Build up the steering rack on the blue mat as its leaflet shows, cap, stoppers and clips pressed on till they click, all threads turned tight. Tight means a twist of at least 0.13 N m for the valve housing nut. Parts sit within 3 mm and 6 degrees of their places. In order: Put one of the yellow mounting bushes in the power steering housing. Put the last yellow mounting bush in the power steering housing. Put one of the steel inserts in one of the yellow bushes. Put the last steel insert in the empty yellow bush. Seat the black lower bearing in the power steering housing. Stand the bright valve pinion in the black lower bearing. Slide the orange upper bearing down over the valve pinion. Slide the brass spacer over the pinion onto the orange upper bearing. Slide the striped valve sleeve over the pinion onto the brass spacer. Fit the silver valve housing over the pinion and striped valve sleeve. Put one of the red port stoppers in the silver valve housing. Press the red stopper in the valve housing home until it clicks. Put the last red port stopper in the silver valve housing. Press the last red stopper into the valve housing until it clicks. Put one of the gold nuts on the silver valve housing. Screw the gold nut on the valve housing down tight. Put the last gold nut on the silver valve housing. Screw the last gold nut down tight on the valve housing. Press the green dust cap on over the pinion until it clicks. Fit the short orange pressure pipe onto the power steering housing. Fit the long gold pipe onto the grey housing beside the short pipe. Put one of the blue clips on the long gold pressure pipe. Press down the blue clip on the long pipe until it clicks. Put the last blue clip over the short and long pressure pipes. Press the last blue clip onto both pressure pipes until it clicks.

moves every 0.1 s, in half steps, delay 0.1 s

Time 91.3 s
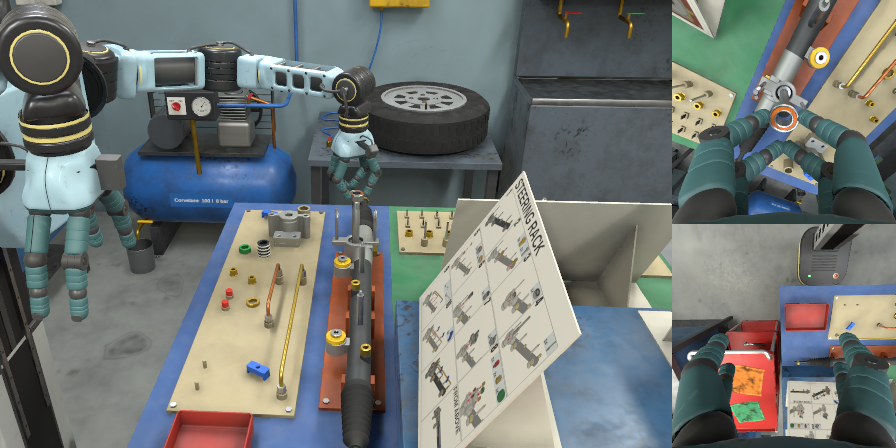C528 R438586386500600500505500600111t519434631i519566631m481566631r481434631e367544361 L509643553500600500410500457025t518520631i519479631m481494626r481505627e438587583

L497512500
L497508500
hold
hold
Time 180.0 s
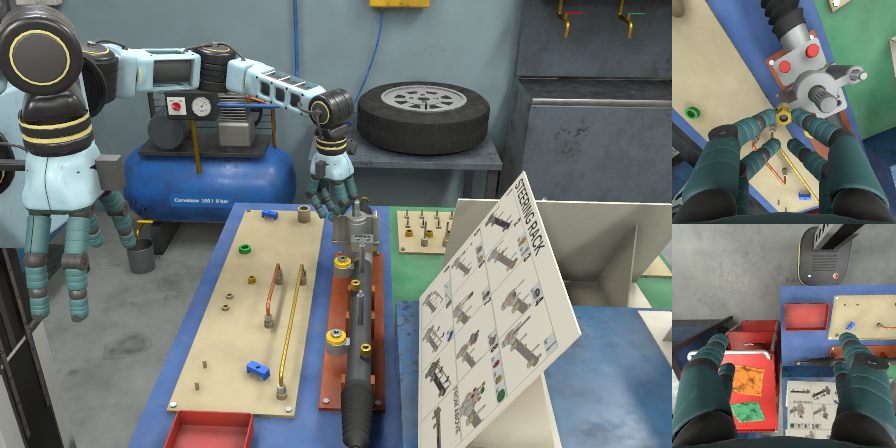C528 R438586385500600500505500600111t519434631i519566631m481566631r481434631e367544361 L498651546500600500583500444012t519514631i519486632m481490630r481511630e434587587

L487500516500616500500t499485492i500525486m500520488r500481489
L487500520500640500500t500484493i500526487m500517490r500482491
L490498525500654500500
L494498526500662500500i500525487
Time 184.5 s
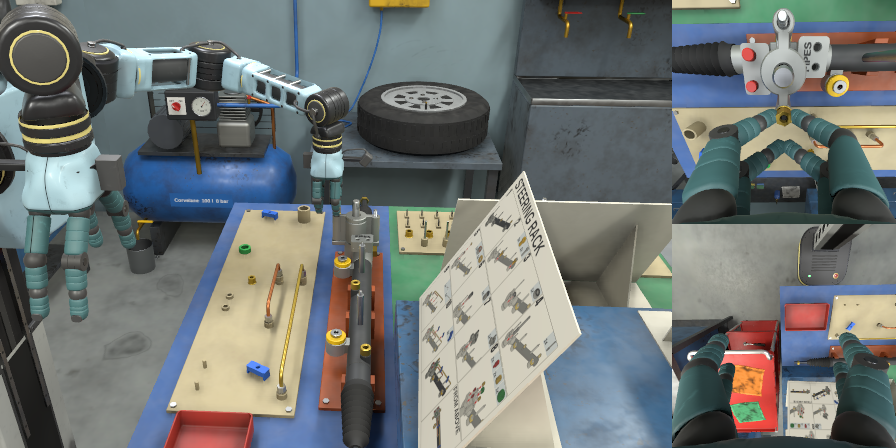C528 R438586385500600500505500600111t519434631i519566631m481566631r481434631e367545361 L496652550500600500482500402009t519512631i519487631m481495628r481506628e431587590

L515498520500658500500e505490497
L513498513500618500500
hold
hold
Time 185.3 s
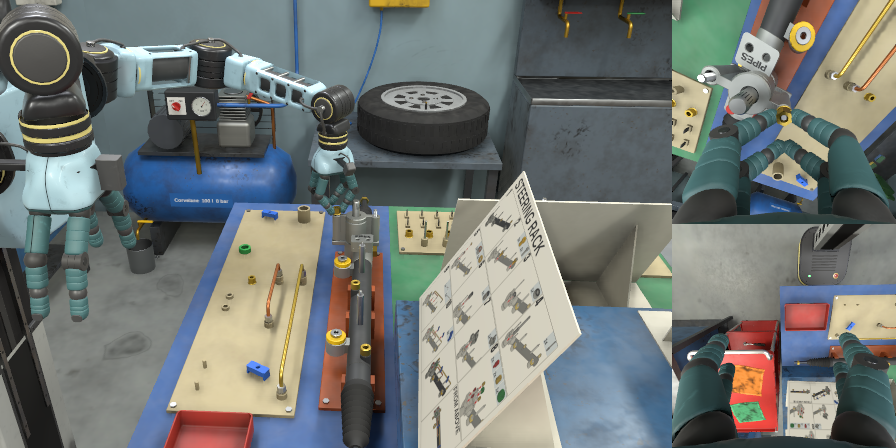C528 R438586386500600500505500600111t519434631i519566631m481566631r481434631e367545361 L499652554500600500409500459009t519512631i519487631m481495628r481506628e432586590

L497496500498492499500t500486494i500520490m500513493r500487493
L496496499498480499500t500495498i500507497m500504498r500496498
L493496497498448499500t500501500i500499500m500499500r500501500
L488496493500414500500t500503500i500497500m500497500r500503500
L484496487500380500500t500505500i500495500m500495500r500505500
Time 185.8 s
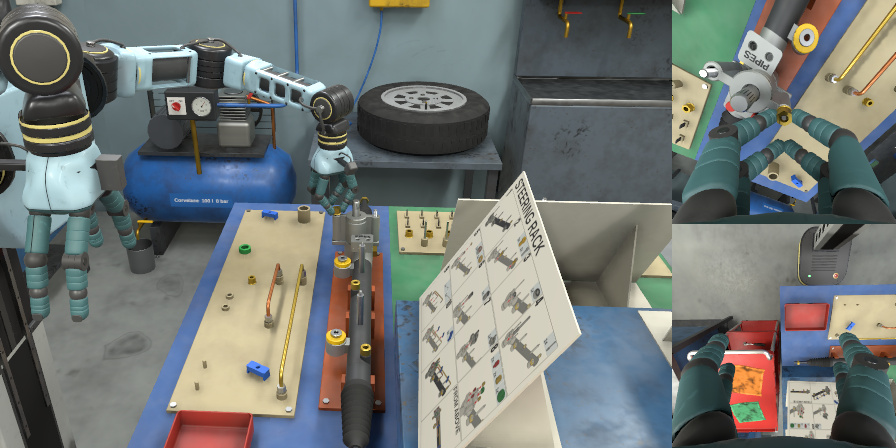C528 R438586386500600500505500600111t519434631i519566631m481566631r481434631e367545361 L499652554500600500411500454011t519513631i519487631m481495628r481506628e431586590

L484498482500356500500
L486500479500344500500
L490500474500338500500m500496501r500503501
L496500473500336500500m500494502r500505502
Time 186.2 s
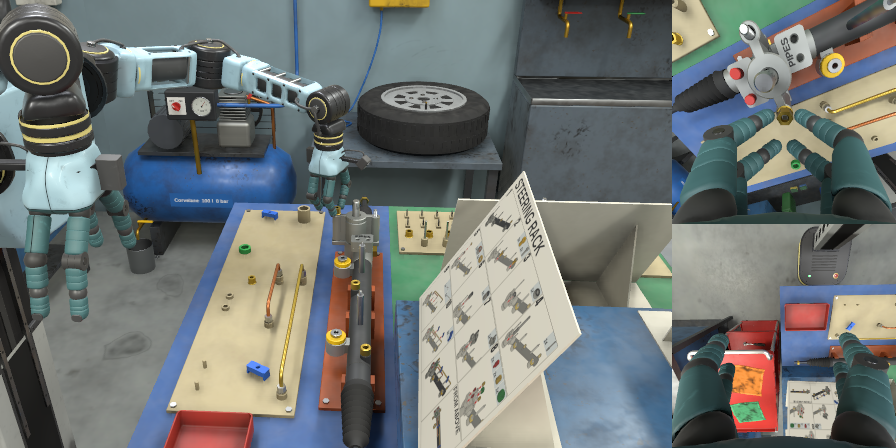C528 R438586386500600500505500600111t519434631i519566631m481566631r481434631e367544361 L497651552500600500456500410020t519518631i519482631m481490628r481511628e431586590

L503498474500334500500m500494502r500505502e517500485
L509500476500334500500m500495502r500505502
L513498480500342500500m500496501
L511498486500384500500
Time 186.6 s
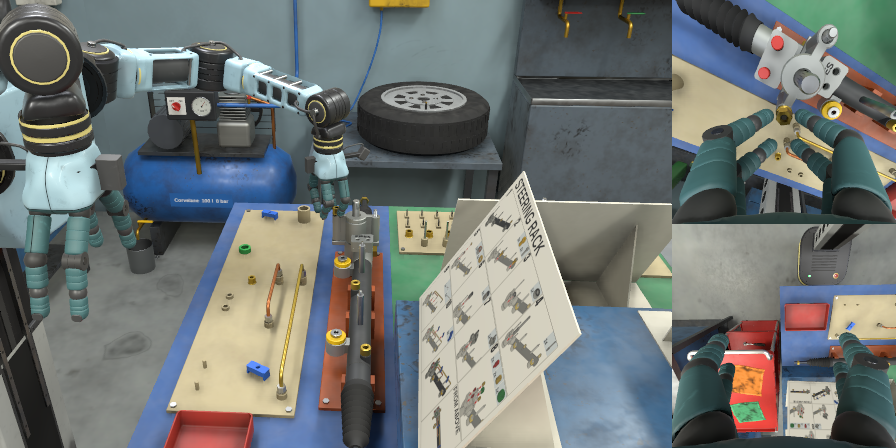C528 R438586386500600500505500600111t519434631i519566631m481566631r481434631e367545361 L497652548500600500541500409021t519519631i519482631m481485630r481515630e433587589

L506498492500432500500
Lr500501500
hold
hold
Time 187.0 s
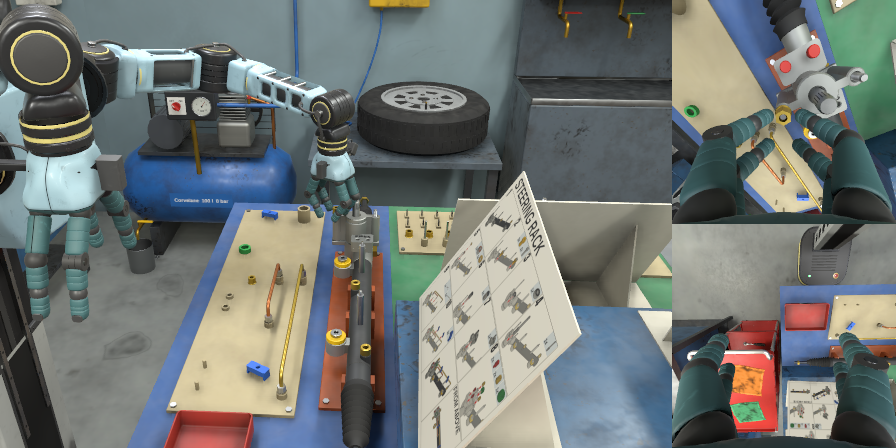C528 R439586385500600500505500600111t519434631i519566631m481566631r481434631e367545361 L498651546500600500585500448021t519519631i519482631m481482631r481517631e434588587

hold
L497500500t500495500i500505500m500504500r500496500
L496502502500504497500
L494502501500512497500t500495500i500505500m500504500r500496500
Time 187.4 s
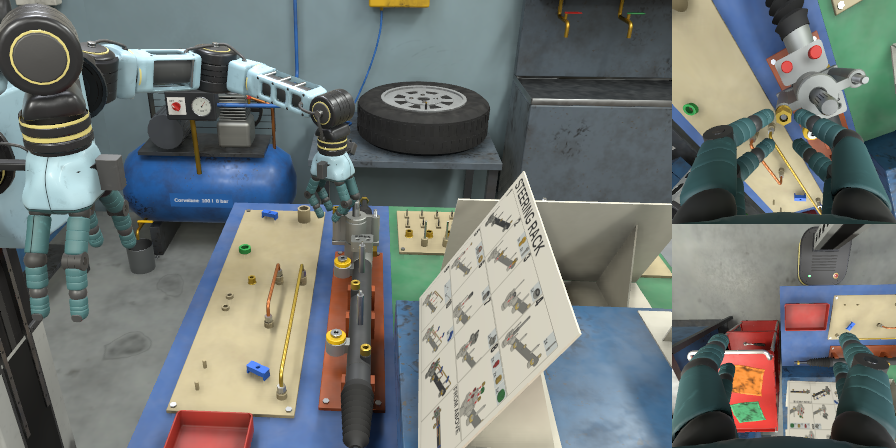C528 R438586386500600500505500600111t519434631i519566631m481566631r481434631e367545361 L498652546500600500587500450017t519517631i519483631m481483631r481517631e434588587

L493502502498524499500t500495500i500505500m500504500r500496500
L491500505500552500500t500499500i500501500m500504500r500496500
L488500511500582500500t500498499i500502499m500501500r500499500
L486500517500616500500t500492496i500512495m500508496r500492496
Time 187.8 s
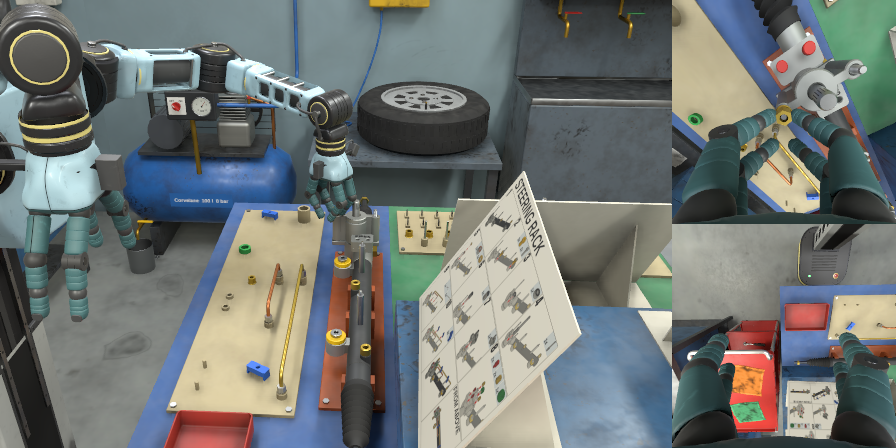C528 R438586386500600500505500600111t519434631i519566631m481566631r481434631e367545361 L498652546501600500577500436013t519514632i519485632m481488631r481512631e434588587

L485500522500640500500t500486494i500521490m500517492r500483492
L488498524500654500500t500482492i500527486m500522488r500478488
L494498526500662500500m500517491r500483491
L500498528500664500500
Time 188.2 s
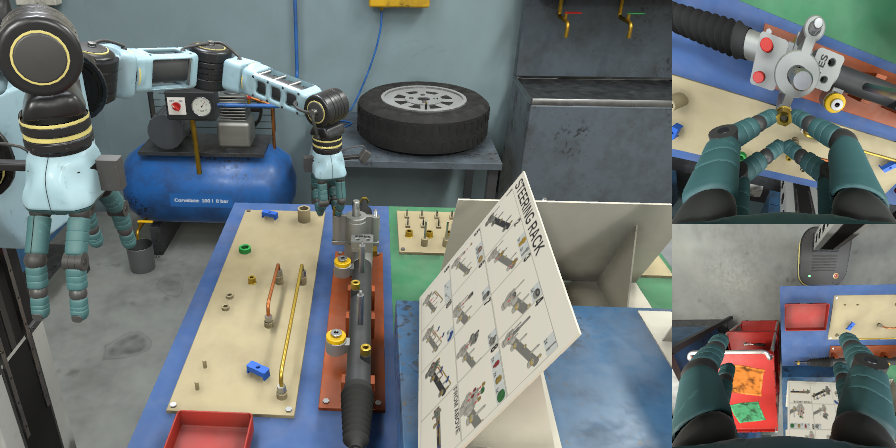C528 R438586385500600500505500600111t519434631i519566631m481566631r481434631e367545361 L496652549501600500525500403010t519513631i519487631m481494628r481505628e431587590

L507498526500666500500
L511498524500666500500e504492498
L515498520500658500500e507494495
L512498514500616500500e507494495
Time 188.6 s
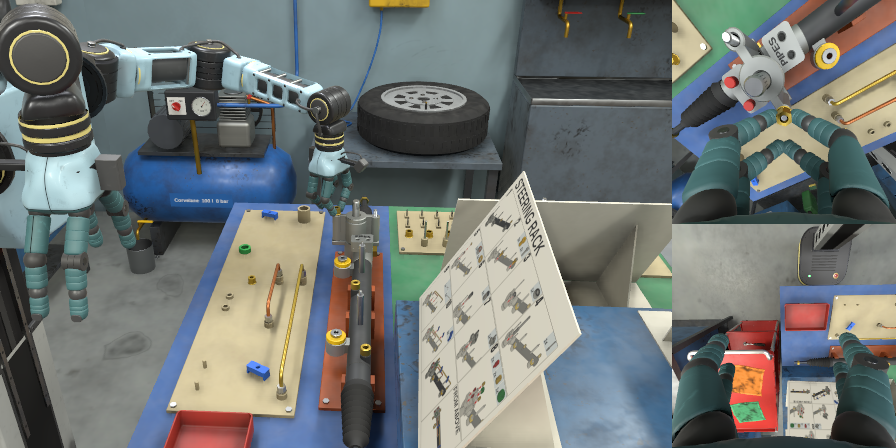C528 R438586385500600500505500600111t519434631i519566631m481566631r481434631e367545361 L497652553500600499432499426009t519512631i519487631m481494628r481505628e431587590

L507498508500568500500e507496495
hold
hold
hold
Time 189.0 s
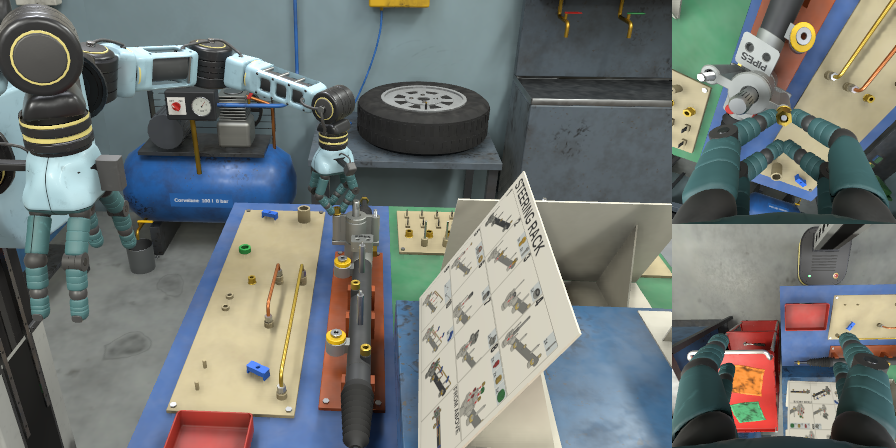C528 R439586385500600500505500600111t519434631i519566631m481566631r481434631e367545361 L499652554499600500409499458009t519513631i519487631m481494628r481505628e432586590

hold
L497496500500492500500t500487495i500520491m500512494r500488494
L494494501500478500500t500496498i500507497m500504498r500496498
L490494497500448500500t500501500i500499500m500499500r500501500
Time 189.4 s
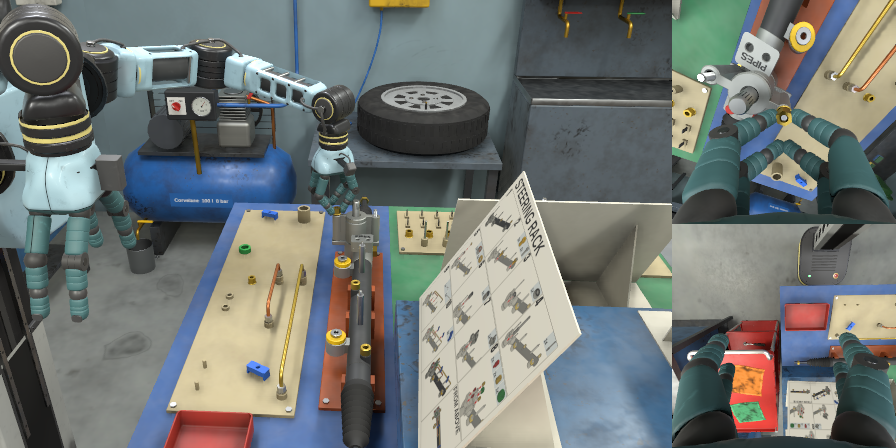C528 R438586385500600500505500600111t519434631i519566631m481566631r481434631e367545361 L499652554499600500410499457010t519513631i519487631m481494628r481505628e432586590

L485496493498414499500t500503500i500497500m500497500r500503500
L483498486500380497500t500504500i500495500m500496500r500504500
L484498482500358500500
L488500477500344500500i500498500m500496500r500504500
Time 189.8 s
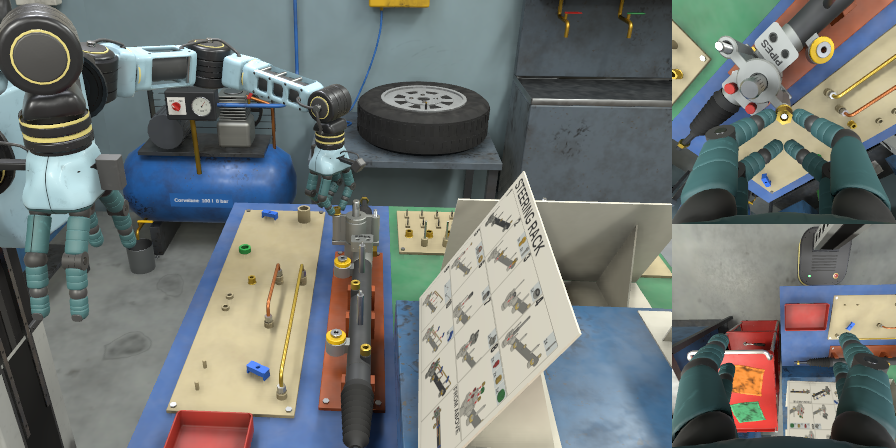C528 R438586386500600500505500600111t519434631i519566631m481566631r481434631e367545361 L497651553500600499438500421017t519517631i519483631m481491628r481509628e431586590

L493500474500338500500i500499500m500495502r500506502
L498500473500334500500m500494502r500507502
L503500474500334500500m500494502r500506502e517502485
L509500476500334500500
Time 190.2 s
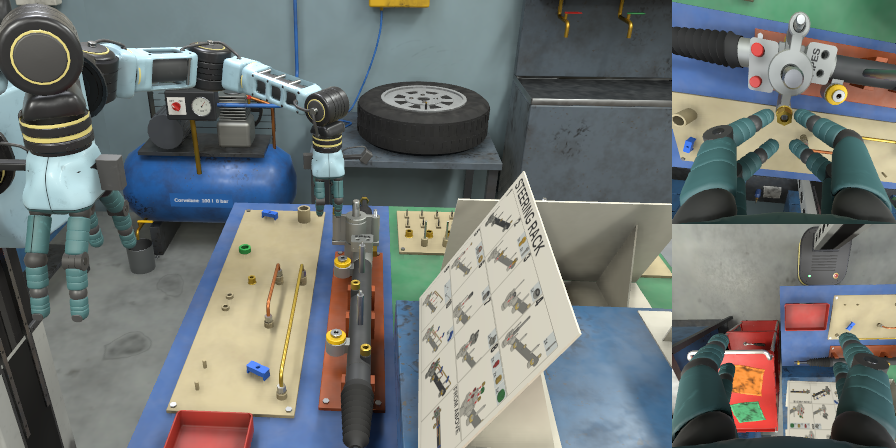C528 R439586386500600500505500600111t519434631i519566631m481566631r481434631e367544361 L496652549500600500520500402020t519518631i519482631m481486630r481515630e431587590

L513498480500342500500m500497501r500503501
L510498488500384500500m500498501
L506498492500432500500
hold
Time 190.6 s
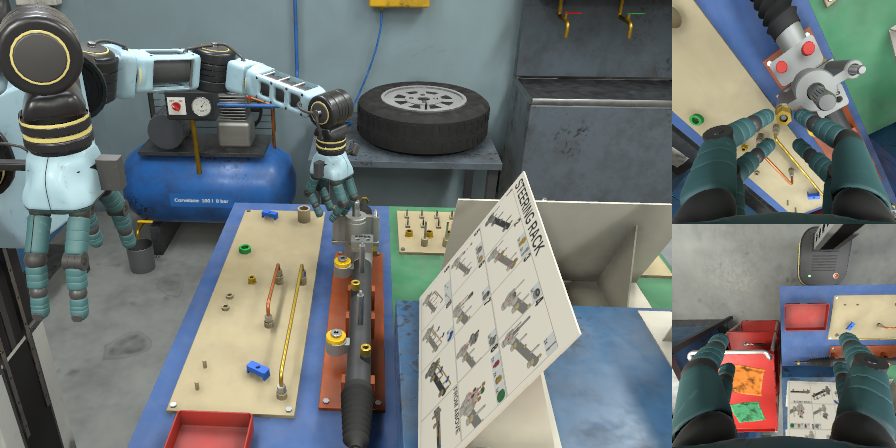C528 R438586385500600500505500600111t519434631i519566631m481566631r481434631e367545361 L498652546500600500583500444020t519518631i519482631m481482631r481518631e434588587

hold
hold
hold
L496500502t499495500i500505500m500505500r500496500
L496502502500504500500
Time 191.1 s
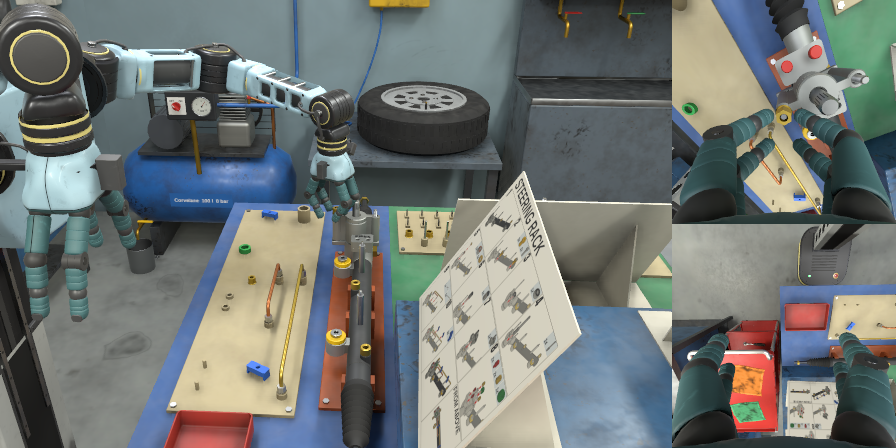C528 R438586386500600500505500600111t519434631i519566631m481566631r481434631e367545361 L498652546500600500587500450020t519518631i519482631m481482631r481518631e434588587

L495502503500512500500t500495500i500505500m500505500r500496500
L495500503500524500500t501500500i500505500m500505500r500496500
L489500507500552500500t500501500i500501500r500496500
L487500510500582500500t500498499i500502499m500501499r500500501
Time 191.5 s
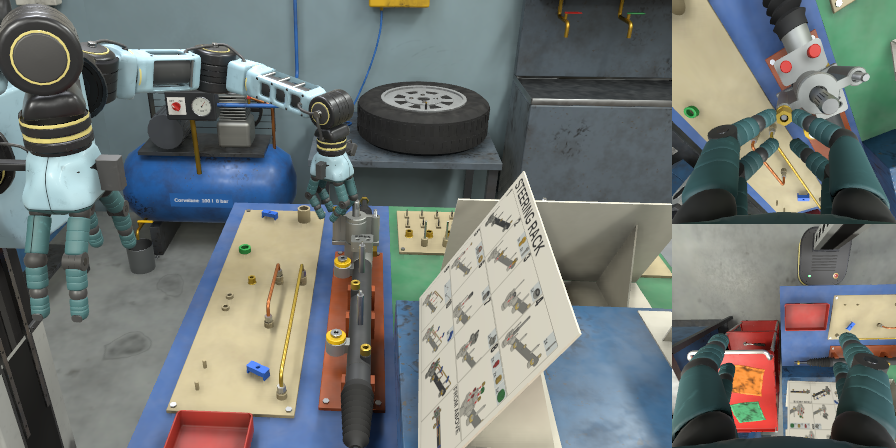C528 R438586385500600500505500600111t519434631i519566631m481566631r481434631e367545361 L498652546500600500584500446013t519514631i519486632m481487631r481514631e434588587

L485500516500616500500t499491497i500511496m500509496r500492497
L487500520500640500500t500485494i500520490m500517491r500483492
L490500525500656500500t500481491i500526486m500522487r500477487
L494498526498662499500m500517490r500483490
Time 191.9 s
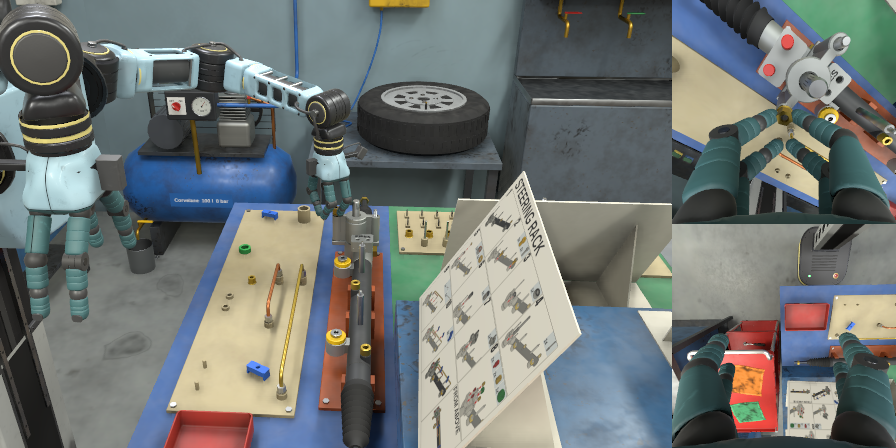C528 R439586385500600500505500600111t519434631i519566631m481566631r481434631e367545361 L496652548500600500545500411011t519514631i519487631m481494628r481507629e432587589

L500498528498666499500r500483490e495492506
L506498528500666500500t500483492e497492503
L511498524500666500500e504490498
L515498520500658500500
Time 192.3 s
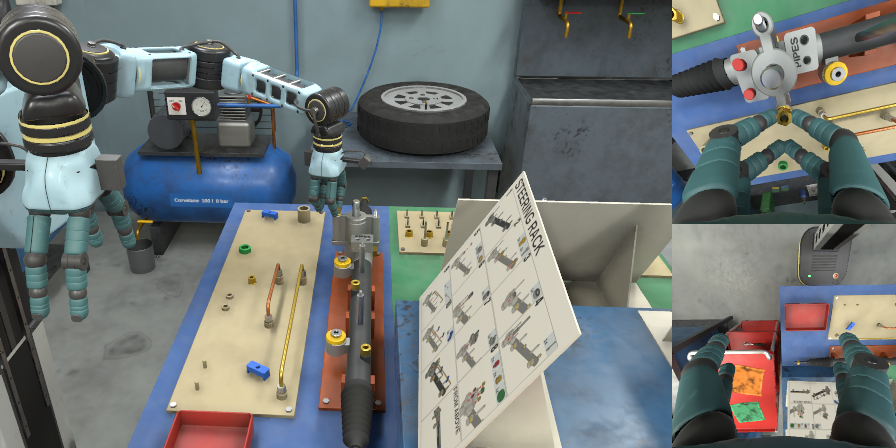C528 R438586386500600500505500600111t519434631i519566631m481566631r481434631e367545361 L496652552500600499460499408009t519513630i519487631m481496627r481506628e431587590

L512498514500616500500
L507498508500568500500
hold
hold
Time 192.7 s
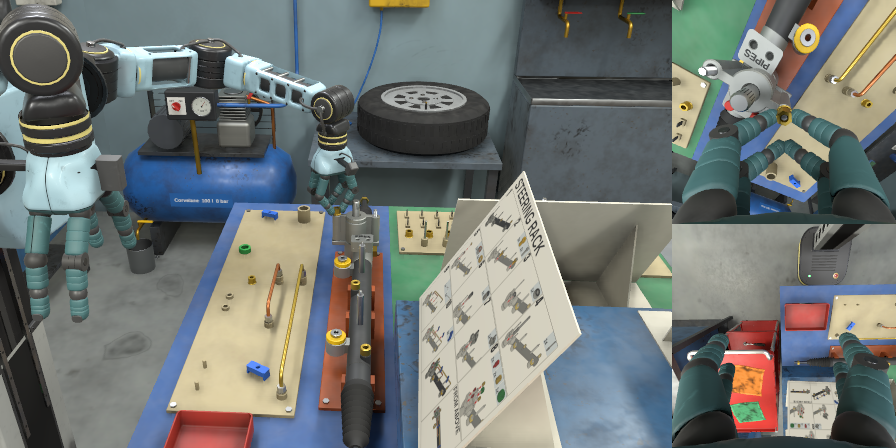C528 R439586385500600500505500600111t519434631i519566631m481566631r481434631e367545361 L499652554499600499411499455009t519513630i519487631m481496627r481506628e431586590

hold
hold
L496496502500492500500t500487495i500520491m500512494r500487493
L494494501500480500500t500496498i500507497m500504498r500496498
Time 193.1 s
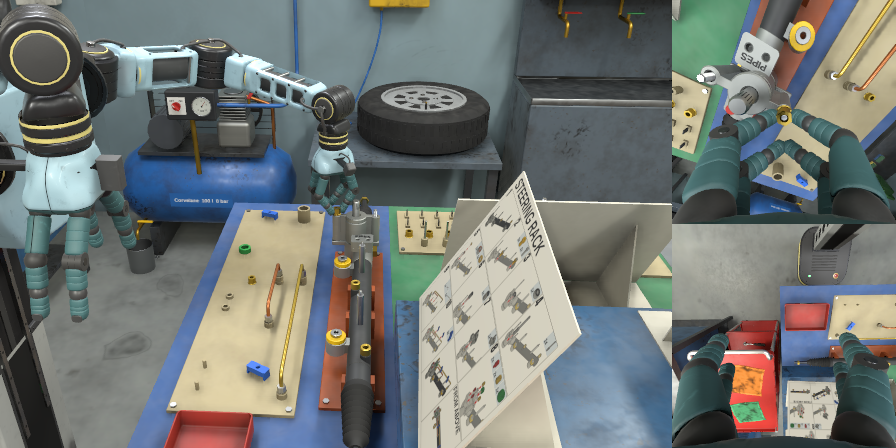C528 R438586385500600500505500600111t519434631i519566631m481566631r481434631e367545361 L499652554499600500409499459009t519513630i519487631m481496627r481506628e432586590

L490494497500448500500t500501500i500499500m500499500r500501500
L485496493498414499500t500503500i500497500m500497500r500503500
L483498486498380499500t500504500i500496500m500496500r500504500
L484498482500356500500
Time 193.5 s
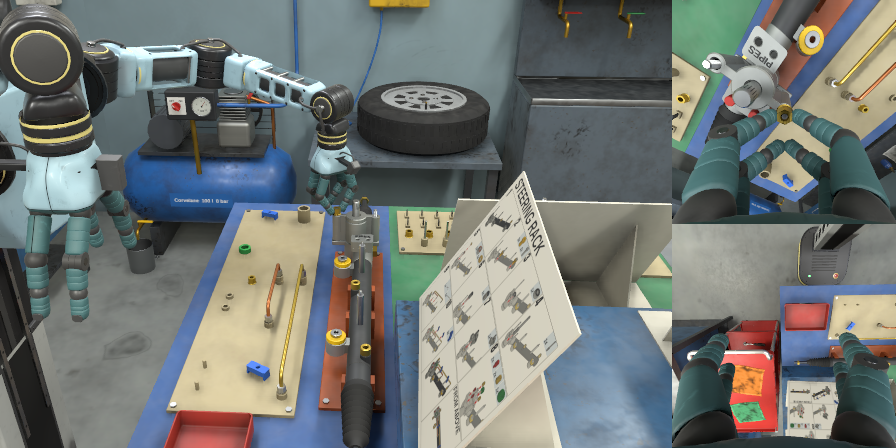C528 R439586386500600500505500600111t519434631i519566631m481566631r481434631e367545361 L498652554500600500420499440014t519515631i519486631m481494628r481508629e431586590

L488500477500344500500t500501500
L493500474500338500500i500498500m500494502r500505501
L498500473500336500500t500501500m500493502r500506502
L503498474500334500500m500492502r500506502e516500487
